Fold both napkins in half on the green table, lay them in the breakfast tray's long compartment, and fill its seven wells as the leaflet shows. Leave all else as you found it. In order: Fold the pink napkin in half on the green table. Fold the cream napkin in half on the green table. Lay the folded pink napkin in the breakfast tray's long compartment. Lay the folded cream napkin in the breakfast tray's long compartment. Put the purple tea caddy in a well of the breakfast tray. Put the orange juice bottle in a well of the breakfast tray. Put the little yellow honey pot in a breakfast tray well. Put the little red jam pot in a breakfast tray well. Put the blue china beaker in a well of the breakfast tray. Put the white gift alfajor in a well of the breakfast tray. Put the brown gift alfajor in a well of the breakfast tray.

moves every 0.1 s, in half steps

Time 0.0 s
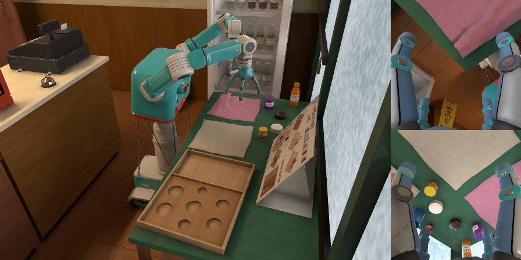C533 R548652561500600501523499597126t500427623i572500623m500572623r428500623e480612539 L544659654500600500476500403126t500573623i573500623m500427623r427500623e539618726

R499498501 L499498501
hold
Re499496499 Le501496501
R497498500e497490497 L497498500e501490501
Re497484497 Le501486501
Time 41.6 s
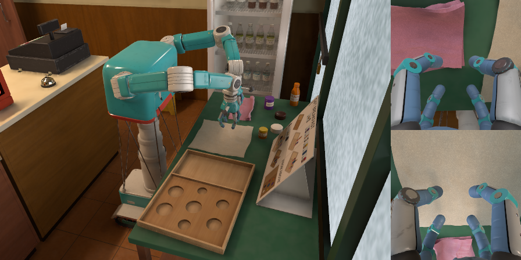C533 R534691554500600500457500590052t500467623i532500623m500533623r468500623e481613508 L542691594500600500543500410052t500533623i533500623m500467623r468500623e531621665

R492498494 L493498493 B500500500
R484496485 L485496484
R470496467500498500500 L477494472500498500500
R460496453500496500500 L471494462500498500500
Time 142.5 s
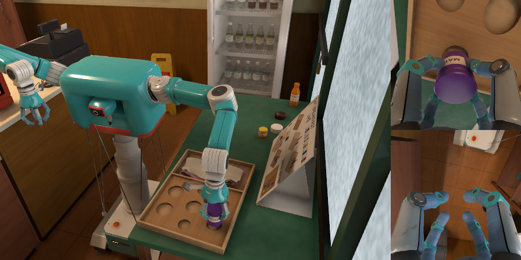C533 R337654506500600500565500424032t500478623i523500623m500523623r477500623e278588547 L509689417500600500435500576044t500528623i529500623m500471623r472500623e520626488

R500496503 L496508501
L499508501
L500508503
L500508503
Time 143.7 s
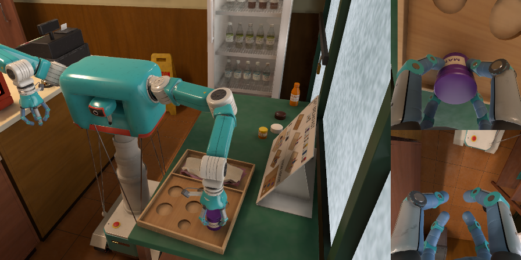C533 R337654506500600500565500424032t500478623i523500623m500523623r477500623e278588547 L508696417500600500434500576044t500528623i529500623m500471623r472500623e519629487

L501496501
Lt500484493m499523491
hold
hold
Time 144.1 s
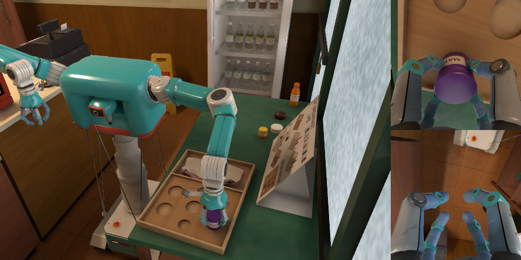C533 R337654506500600500565500424032t500478623i523500623m500523623r477500623e278588547 L508696417500600501434500576044t500528623i529500623m500471623r472500623e519629487

hold
hold
Lt500491497i487500496m499513496r513500496
Lt500499500i499500500m500501500r501500500
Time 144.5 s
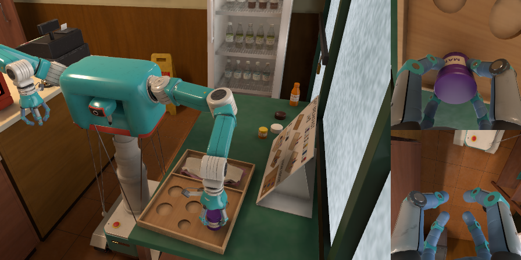C533 R337654506500600500565500424032t500478623i523500623m500523623r477500623e278588547 L508696417500600500434500576044t500528623i529500623m500470623r471500623e519629487

Lt500501500i501500500m500499500r499500500
Lt500502500i502500500m500498500r498500500
Lt500503500i503500500m500497500r497500500
hold
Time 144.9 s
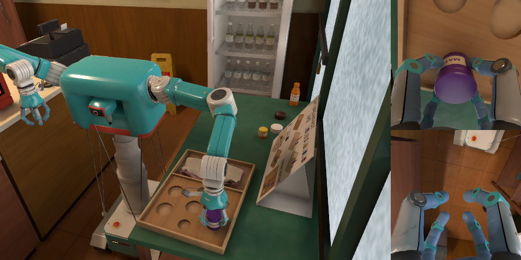C533 R337654506500600500565500424032t500478623i523500623m500523623r477500623e278588547 L508696417500600500434500576051t500531623i532500623m500467623r468500623e519629487

Lt500502500m500499500r498500500
Lt500502500
Lt500505500i504500500m500496500r495500500
L501492501i504500500
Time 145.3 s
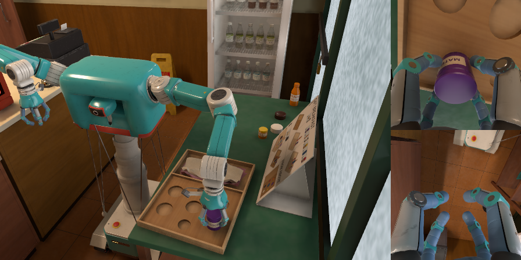C533 R337654506500600500565500424032t500478623i523500623m500523623r477500623e278588547 L508696417500600501434500576057t500535623i535500623m500465623r465500624e519629487

L501486501i504500500
L501480501
L500468503t500501500
L500450503499498501500
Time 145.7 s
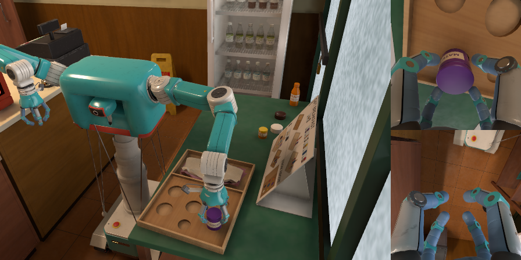C533 R337654506500600500565500424032t500478623i523500623m500523623r477500623e278588547 L508691417500600500434500575061t500537623i537500623m500463623r462500623e519628488

L511436509499496501500t500495500i495500500m500505500r506500500
L536436524500492500500t500495500
L557444540500490500500t500495500i495500500m500505500r506500500
L573458550500490500500t500498500i498500500m500502500r502500500
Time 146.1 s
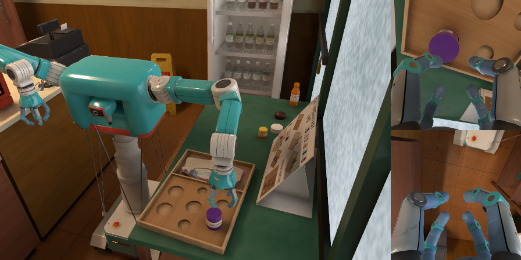C533 R337654506500600500565500424032t500478623i523500623m500523623r477500623e278588547 L517678423500600500430500571051t500532623i533500623m500467623r468500623e523623494

L577468555500490500500t500495499i493500498m500507498r507500498
L579472555500488500500t500498500i498500500m500503500r502500500
L574474552500490500500t500496499i494500499m500507498r507500498
L563476543500492500500t500500501i500500501m500499501r499500501
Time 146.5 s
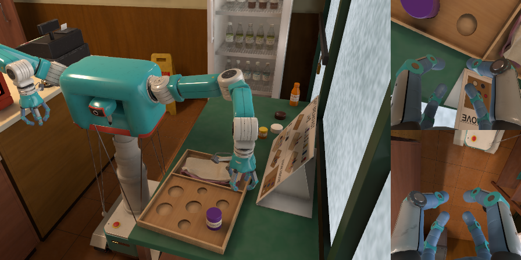C533 R337654506500600500565500424032t500478623i523500623m500523623r477500623e278588547 L533673434500600500425500566042t500528622i528500622m500473622r473500622e530619506

L546482533500494500500i501500501
L531486523500494500500r497500501
L518492514
hold
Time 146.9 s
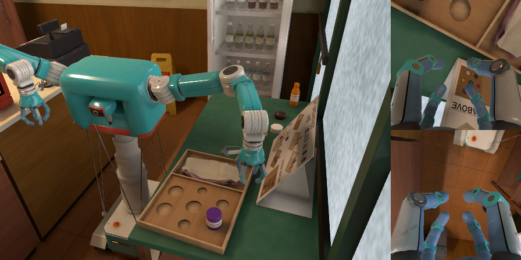C533 R337654506500600500565500424032t500478623i523500623m500523623r477500623e278588547 L539671438500600499423500563045t500529624i529500623m500470623r471500623e531617511

hold
hold
hold
L501496501
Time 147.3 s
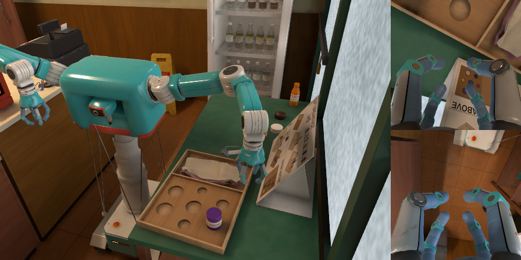C533 R337654506500600500565500424032t500478623i523500623m500523623r477500623e278588547 L539671438500600500423500563045t500529624i530500623m500470623r470500623e532617511

B493500494
B480500484
B467501470
R502494511 L501494507 B455501458
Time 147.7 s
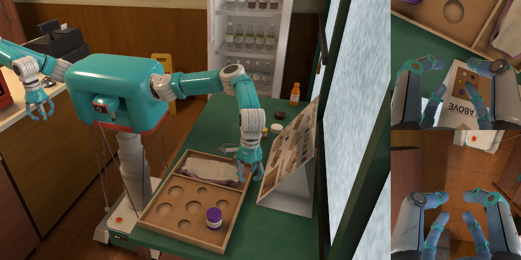C533 R338654519500600500562500421032t500478623i523500623m500523623r477500623e280588558 L537671442500600500426500567045t500529624i530500623m500470623r470500623e532617514

L497498500 B446501450
B441501444
B442500441
L500498500 B445499441
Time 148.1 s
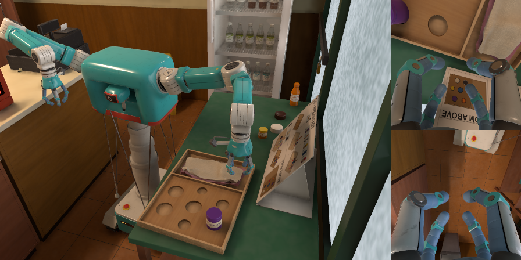C533 R342653550500600500552500415032t500478623i523500623m500523623r477500623e288588594 L530671450500600499434500575045t500529624i530500623m500470623r470500623e534617521

B453499442
R499498499 B464498448
B478498460
L500500497 B490498473
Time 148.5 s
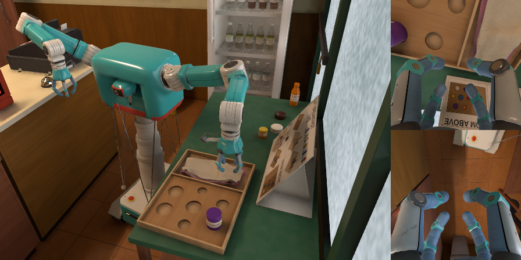C533 R344653567500600500545500411032t500478623i523500623m500523623r477500623e295588620 L523671452499600499440500580045t500529624i530500623m500470623r470500623e533617524

B491498493
R502500496 L504498502 B482497515
R508494506 B471497530
B461499535
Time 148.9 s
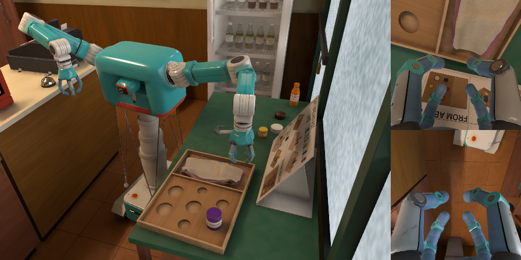C533 R349654570500600501549501413032t500478623i523500623m500523623r477500623e298588621 L535671464500600500436500577045t500529624i530500623m500470623r470500623e541617537

L499498501 B453500548
R500500497 L503500500 B447500562
B443501572
R501498501 L501496504 B441502579
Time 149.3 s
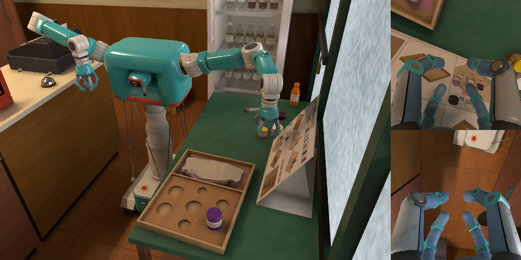C533 R368654583500600500563500423032t500478623i523500623m500523623r477500623e308588624 L569671510500600499424500565045t500529624i530500623m500470623r470500623e560617577

R500498500 B441503586
B442503590
L500498500 B446503590
B452504588
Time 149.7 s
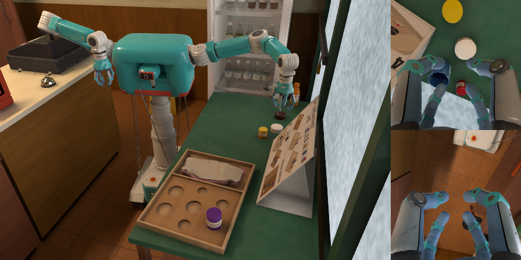C533 R385653596500600500576500435032t500478623i523500623m500523623r477500623e318588626 L595671560500600499414500551045t500529624i530500623m500470623r470500623e575617625

B460505581
B469505570
B480506557
L499498496
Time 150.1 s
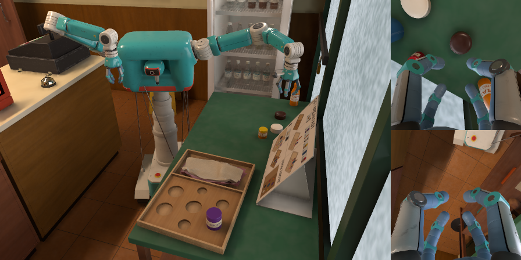C533 R396654602500600500584500445032t500478623i523500623m500523623r477500623e326588624 L609671593500600499408500539045t500529624i530500623m500470623r470500623e580617658

R500498497
L497498494
R494498503 L494496497
hold
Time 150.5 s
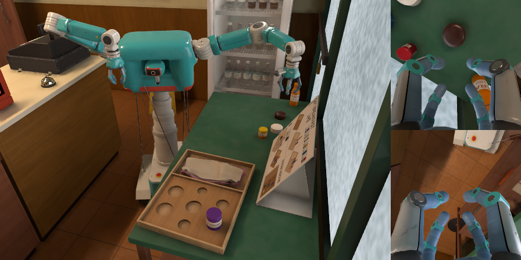C533 R397654601500600500585500447032t500478623i523500623m500523623r477500623e328588621 L610671597500600499407500537045t500529624i530500623m500470623r470500623e581617663

hold
L499498499
hold
hold
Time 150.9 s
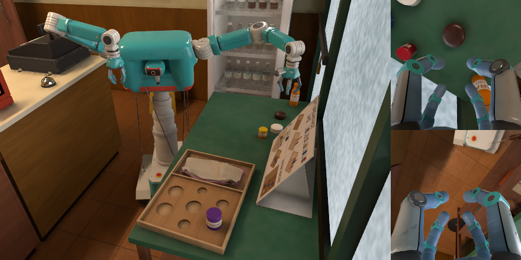C533 R397654600500600500585500447032t500478623i523500623m500523623r477500623e328588621 L610671596500600499407500537045t500529624i530500623m500470623r470500623e581617663

hold
L505496509 B500500500
L512496519
L522492537
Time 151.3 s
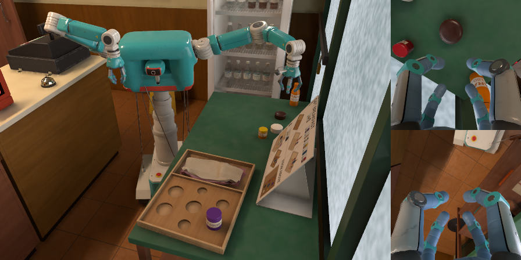C533 R397654601500600500585500447032t500478623i523500623m500523623r477500623e328588621 L612671600500600499407500537045t500529624i530500623m500470623r470500623e581617665

L532492547
L544490563
L550486576
L554486583
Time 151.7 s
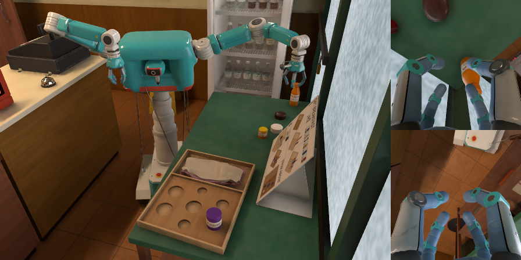C533 R397654601500600500585500447032t500478623i523500623m500523623r477500623e328588621 L620669611500600499407500537045t500529624i530500623m500470623r470500623e581614673

L553486579
L546488569
L537490556501498499500
L525492539
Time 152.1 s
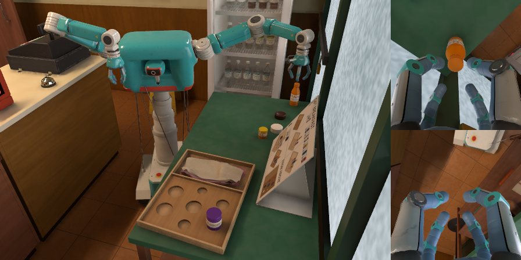C533 R397654600500600500585500447032t500478623i523500623m500523623r477500623e328588621 L631667627500600500407501536045t500529624i530500623m500470623r470500623e579612678

L514494525
L508496512
hold
hold
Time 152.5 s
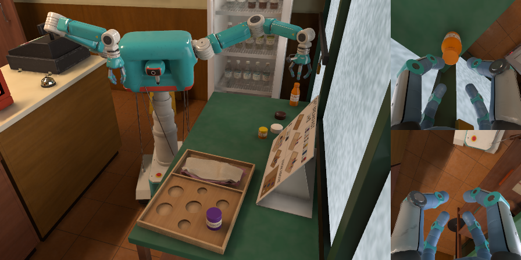C533 R397654600500600500585500447032t500478623i523500623m500523623r477500623e328588621 L632667629500600500407500536045t500529624i530500623m500470623r470500623e579612679

hold
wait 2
L499498499
hold
L500498500
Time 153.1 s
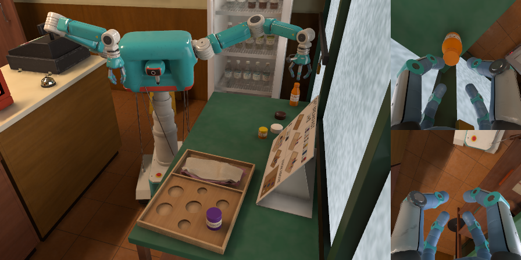C533 R397654600500600500585500447032t500478623i523500623m500523623r477500623e328588621 L632667629501600500407500536045t500529624i530500623m500470623r470500623e579612679

hold
hold
L497508497
L492520491500500503500
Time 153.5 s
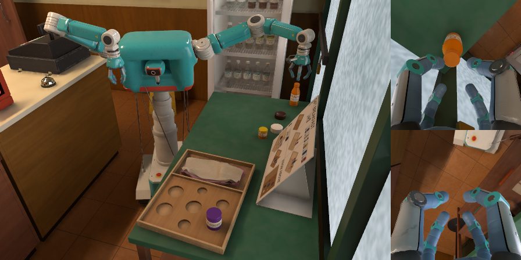C533 R397654601500600500585500447032t500478623i523500623m500523623r477500623e328588621 L632668628500600500407500536045t500529624i530500623m500470623r470500623e579612679

L489534488
L491542487
L493538493
L499526499
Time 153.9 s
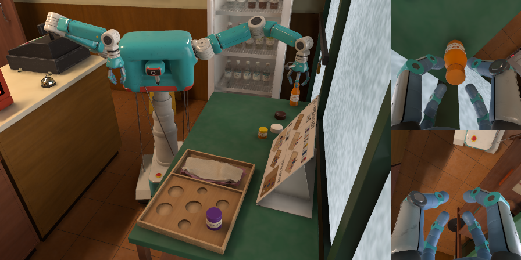C533 R397654600500600500585500447032t500478623i523500623m500523623r477500623e328588621 L630676626499600500407499536045t500529624i530500623m500470623r470500623e580613677

L499512501
hold
L500498503
Lt500495500i495500500m500505500r505500500
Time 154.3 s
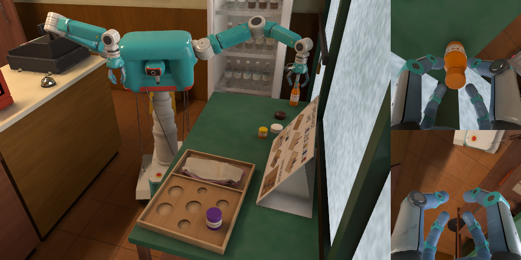C533 R397654600500600500585500447032t500478623i523500623m500523623r477500623e328588621 L630678626499600500407499536045t500529624i529500623m500470623r470500623e580613677

Lt500494500
Lt500494500i495500500m500506500r506500500
Lt500494500i494500500m500506500r506500500
Lt500494500i495500500m500506500r506500500
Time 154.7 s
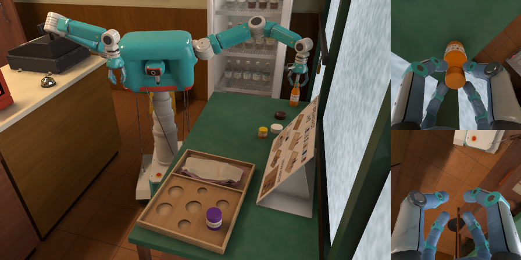C533 R397654600500600500585500447032t500478623i523500623m500523623r477500623e328588621 L630678626499600500407499536030t500521624i523500623m500477623r477500624e580613677

Lt500494500i494500500m500506500r506500500
Lt500494500i494500500m500506500r506500500
Lt500498500i494500500m500501500r506500500
Lt500497499i497500499m500504499r503500499
